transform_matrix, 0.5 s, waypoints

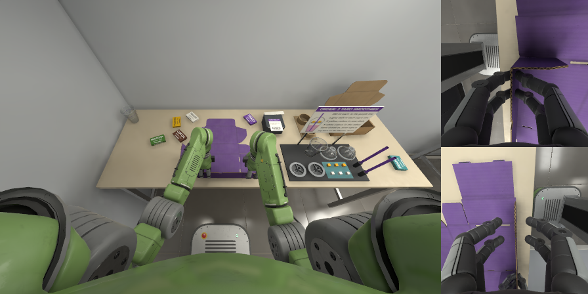R 403 -149 105, 3 1 -100, -100 1 -3, 39, tips 19 -28 147, 18 27 147, -18 27 146, -18 -27 146. L 403 77 59, -21 0 -98, 98 -1 -21, 0, tips 18 6 145, 18 -6 146, -18 -6 146, -18 6 145. Base. Head 0 57. Camera 100 0 784, 54 0 -84, 0 -100 0
right matrix: -0.008 -0.999 0.031 0.403 -1.000 0.009 0.005 -0.149 -0.006 -0.031 -0.999 0.105; gripper: 0.039; thumb: 0.019 -0.028 0.147; index: 0.018 0.027 0.147; middle: -0.018 0.027 0.146; ring: -0.018 -0.027 0.146
left matrix: 0.007 0.977 -0.213 0.403 1.000 -0.007 -0.001 0.077 -0.003 -0.213 -0.977 0.059; gripper: 0.000; thumb: 0.018 0.006 0.145; index: 0.018 -0.006 0.146; middle: -0.018 -0.006 0.146; ring: -0.018 0.006 0.145
base: 0.000 0.000 0.000
head: 0.001 0.995

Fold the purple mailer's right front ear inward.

right matrix: -0.007 -1.000 0.030 0.443 -1.000 0.007 0.003 -0.172 -0.003 -0.030 -1.000 0.061; gripper: 0.040; index: 0.018 0.028 0.147; ring: -0.018 -0.027 0.147
left matrix: 0.007 0.976 -0.219 0.402 1.000 -0.006 0.002 0.077 0.001 -0.219 -0.976 0.054; thumb: 0.018 -0.019 0.129; index: 0.018 0.032 0.116; middle: -0.018 0.033 0.116; ring: -0.018 -0.031 0.119
